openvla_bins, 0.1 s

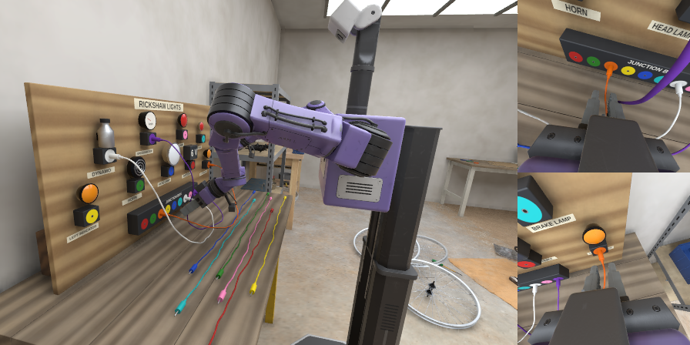R -178 -87 1274, -77 53 36, 30 -19 93, 19. L -249 128 862, -80 56 22, 12 -21 97, 19. Base. Camera 435, 6 -97 -22

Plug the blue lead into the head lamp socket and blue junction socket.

136 125 130 127 141 131 51 140 129 125 128 113 125 51 128 128 128
